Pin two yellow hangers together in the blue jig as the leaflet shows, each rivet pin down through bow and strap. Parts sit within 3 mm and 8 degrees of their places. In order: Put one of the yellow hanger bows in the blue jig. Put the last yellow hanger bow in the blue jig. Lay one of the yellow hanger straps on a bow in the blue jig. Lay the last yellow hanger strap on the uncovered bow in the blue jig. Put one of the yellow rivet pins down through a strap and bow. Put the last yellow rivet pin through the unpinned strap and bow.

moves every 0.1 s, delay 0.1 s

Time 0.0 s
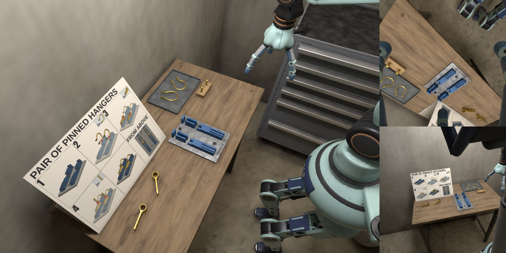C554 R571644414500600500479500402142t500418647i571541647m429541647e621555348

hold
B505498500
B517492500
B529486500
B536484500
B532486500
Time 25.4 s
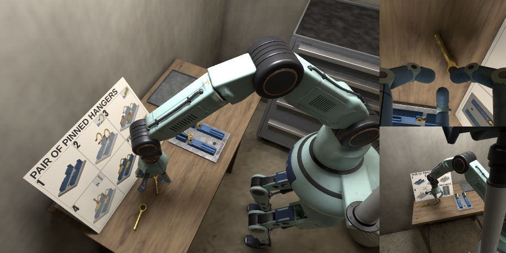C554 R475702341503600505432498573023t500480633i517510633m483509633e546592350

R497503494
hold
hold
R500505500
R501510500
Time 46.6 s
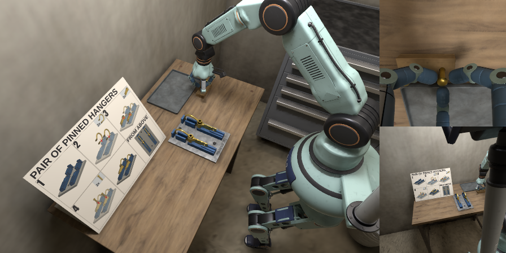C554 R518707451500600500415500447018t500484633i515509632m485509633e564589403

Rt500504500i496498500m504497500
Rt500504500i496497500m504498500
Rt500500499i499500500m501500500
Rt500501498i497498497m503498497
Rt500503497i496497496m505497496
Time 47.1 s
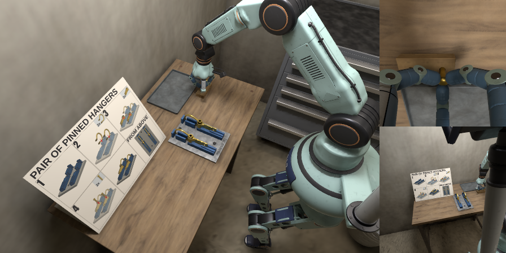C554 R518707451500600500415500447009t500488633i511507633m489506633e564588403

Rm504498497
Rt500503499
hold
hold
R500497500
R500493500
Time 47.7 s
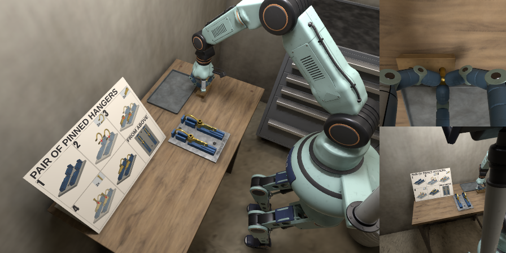C554 R518707451500600500415500447007t500488632i510506631m490506632e564589403

R500486498501499500500i497498499m503498499
R500479495501496500500
R499469489500490500500
R498462482499484500500
R498462471500477500500
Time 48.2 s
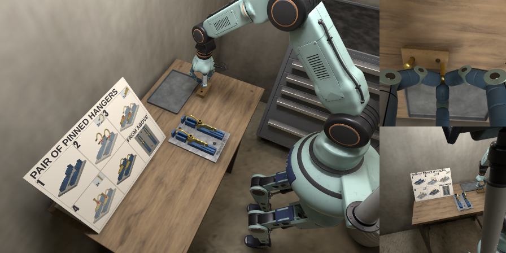C554 R517695447500600500421500438006t500489632i510505632m491505632e567583398

R497466461500472500500
R497477453499470499500
R496486447499469499500
R495495444500470500500
R495501444500471500500
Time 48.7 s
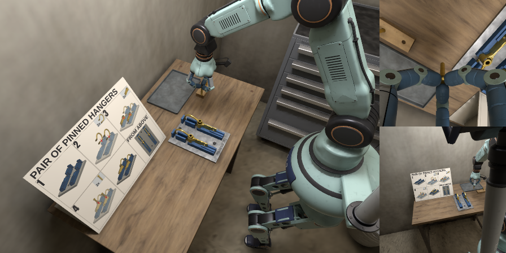C554 R515682424500600501464500407006t500489632i510505632m491505632e574571383

R496505451499475499500
R497506461499480500500
R498506473499486500500
R499503484499492500500
R499501493499496500500
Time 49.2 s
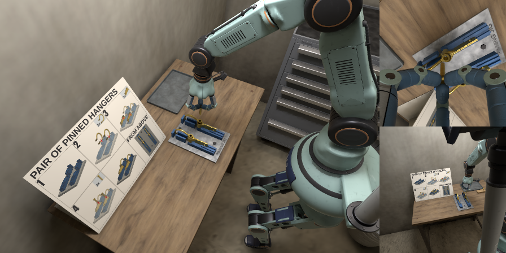C554 R514684402500600501502501400006t500489632i510505632m491505632e576567374

hold
hold
hold
R501503500
R500506500
R500509500
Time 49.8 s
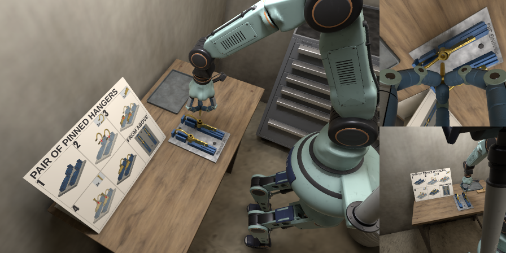C554 R514685401500600500504500400006t500489632i510505632m491505632e575567373

R500511500
R500512500
R500511500
R500507500
R500504500
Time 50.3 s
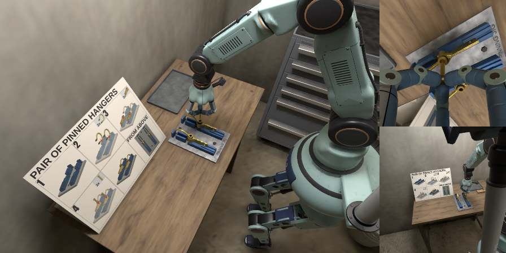C554 R514690401500600500504500400006t500489632i510505632m491505632e572569375

R500502500
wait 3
R500500500
R500501500
R500503500
R500504500i497498497m502498498
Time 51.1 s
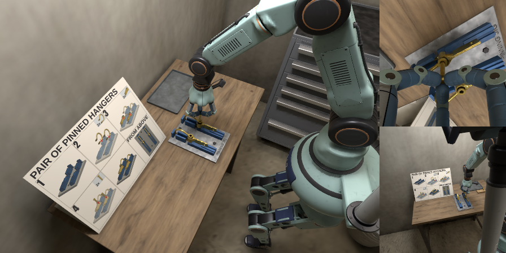C554 R513692401500600500504500400006t500489632i510505632m491505632e572570375

R500505499
R500505499
R500505500
R500505500
R500505500
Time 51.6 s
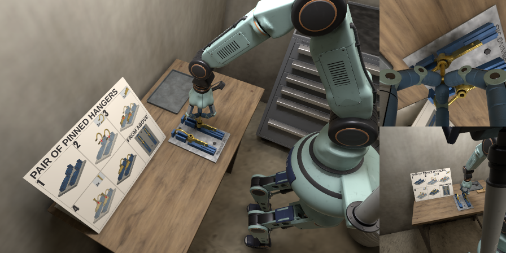C554 R513694401500600500504500400005t500489632i510505632m491504632e570571375

R500506500
R500506500
R500505500
R500505500
R500505500
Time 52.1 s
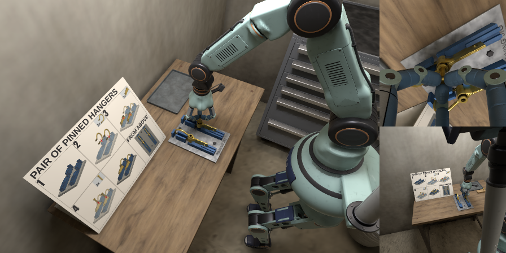C554 R513697401500600500504500400005t500489632i510505632m491504632e569572376

R500505500
R500506500
R500506500
R500505500
R500505500
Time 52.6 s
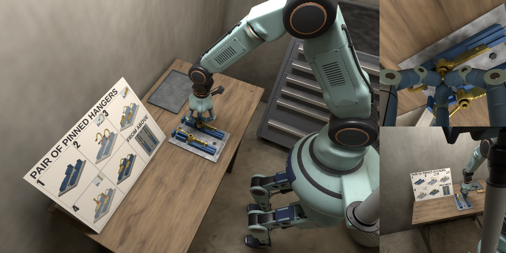C554 R513701401500600500504500400005t500489632i510505632m491504632e567574377

R500505500
R500505500
R500504500
hold
hold
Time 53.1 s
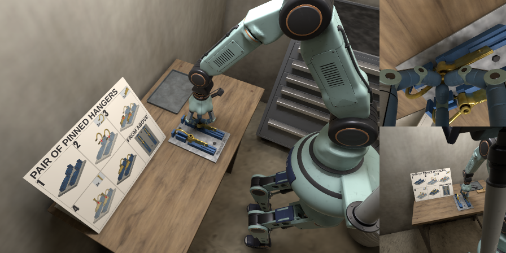C554 R513703401500600500504500400005t500489632i510505632m491504632e565575377

hold
Rt500501499i498499499m501499499
Rt500499500i499500500m501500500
Rt500498500i502501500m498501500
Rt500496500i504502500m496502500
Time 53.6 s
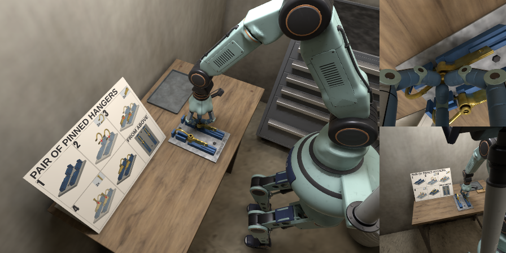C554 R513703401500600500504500400006t500488632i510505632m490505632e565575377

Rt500491501i509505500m491505500
Rm492505500
Ri505503501m494504501
Rt500498500m498502501
hold
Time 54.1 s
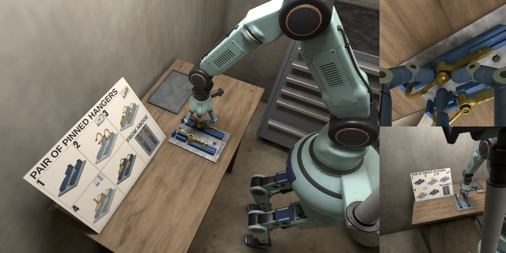C554 R513703401500600500504500400026t500479633i518510632m482510632e565575377

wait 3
R500497500
R500493501
R501488507
R503485514
R505485526
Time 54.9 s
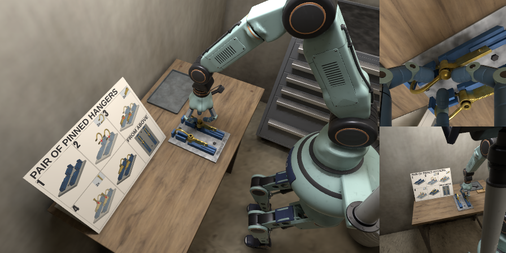C554 R514699403500600500504500400026t500479633i518510633m482510633e567574377

R506487538
R507491549
R508495557
R509498560
R509500560
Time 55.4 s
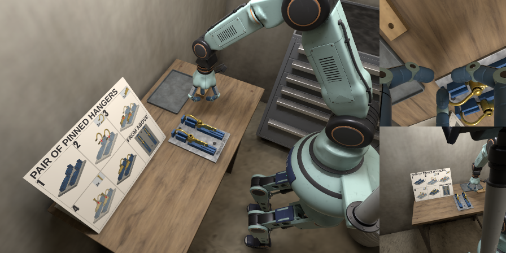C554 R518694427500600499504499400026t500479633i518510633m482510633e570574385

R509502556
R509504553
R508505547
R506506538
R504505526
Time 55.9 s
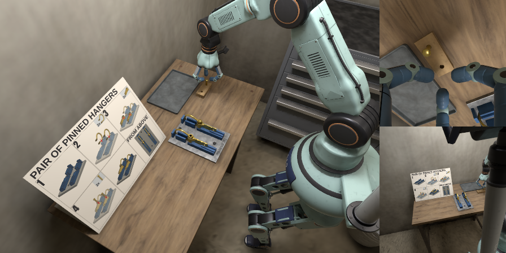C554 R523696456500600499504499400026t500479633i518510633m482510633e569583401

R502504515
R501502506
hold
R500500500
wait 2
R500503500
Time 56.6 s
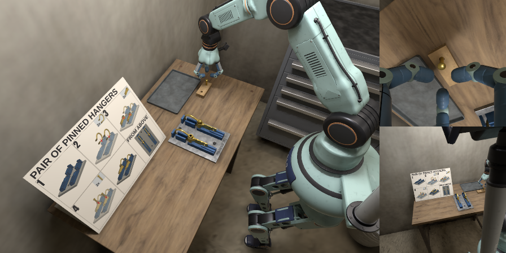C554 R524697462500600500504500400026t500479633i518510633m482510633e569586405

R500507500
R500513501
R499517501
R499518501
R500514501
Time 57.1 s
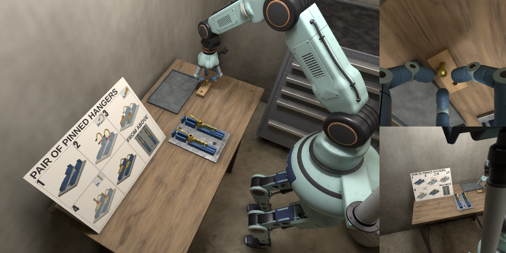C554 R523703462500600500504500400026t500479633i518510633m482510633e568589407

R501509500
R501505500
hold
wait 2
Rt500506500i496498500m505498500
hold
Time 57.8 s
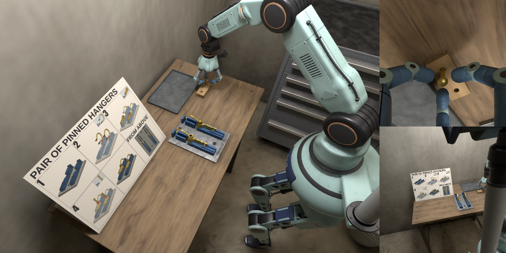C554 R524707462500600500504500400026t500479633i518510633m482510633e567591408

Ri495498500m505497500
Rt500504500i495498500m505497500
Rt500504500i496498500m504497500
Rt500504500i496497500m505497500
Rt500502500i496497500m502498500
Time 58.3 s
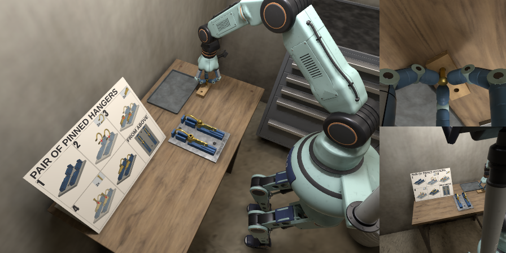C554 R524707462500600500504500400011t500486633i512507633m488507633e567591408

Rt500501499i498499498m502499498
Rt500503497i496498496m505497496
hold
hold
Rm504498497
